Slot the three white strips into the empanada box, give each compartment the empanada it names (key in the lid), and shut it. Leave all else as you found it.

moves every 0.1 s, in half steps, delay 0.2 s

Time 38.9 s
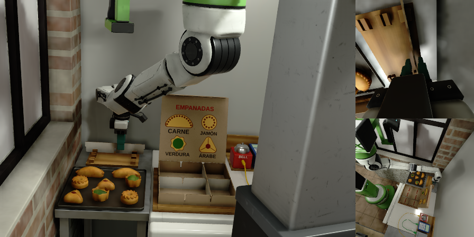C519 R454664622500600506496494600020e471582540

R500500500500500500495
hold
R500498500500500500497
hold
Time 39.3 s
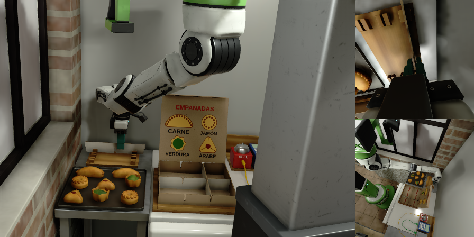C519 R454664622500600506496494600010e471582540

R500498500500500500497
hold
hold
hold
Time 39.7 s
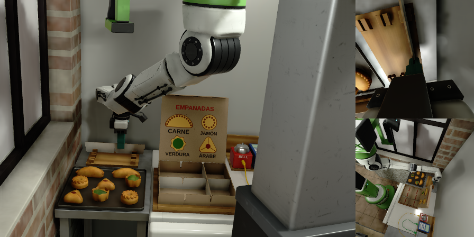C519 R453664622500600506496494600002e471582540

R502476500
R502452498500500500505
R501432496
R502426488500504500500
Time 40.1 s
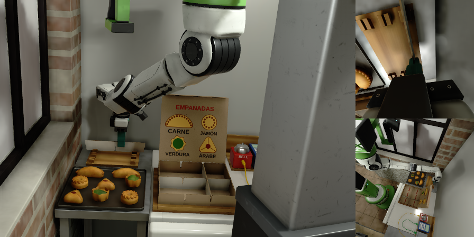C519 R454660622500600506496494600002e470582539

R511442459498514500500
R520468426498524500500e465542423
R529490402496532499500e471554406
R534500389496538499500e480558400
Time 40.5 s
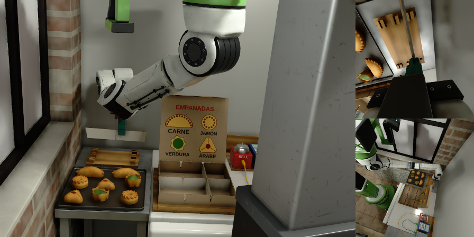C519 R455647616500600506503494600002e464585532

R535504383496540499500e491556398
R533504382496540501500e497548399
R533504382494540501500e502542402
R535504383494540501500e506538403
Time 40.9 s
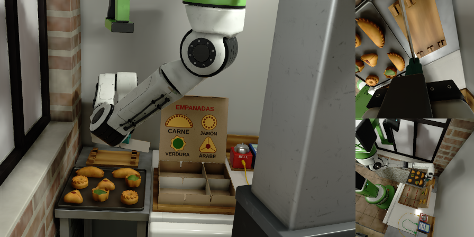C519 R462646592501600505530495595002e460597510

R536502387496540501500e490516404
R540502388496542501500e464484407
R553504395496548501500e450460418
R569504404496556499500e458460438
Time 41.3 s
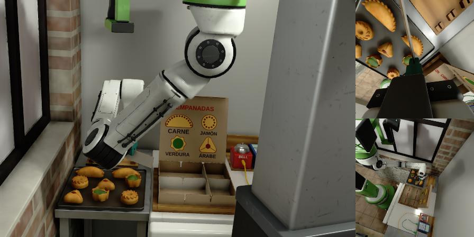C519 R470647568500600503557498582002e460604488

R587504428496560499500e478478469
R598502451496562499500e491490502
R608502472498562500500
R611502487498560500500
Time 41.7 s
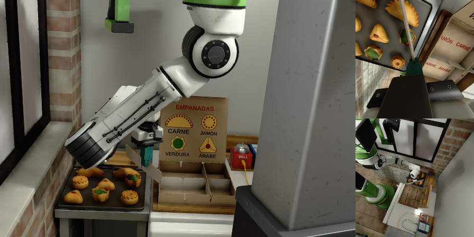C519 R486647550500600501585499552002e452598474

R603504497498554500500
R587506502500544500500
R562510507500526500500
R539512510500510500500
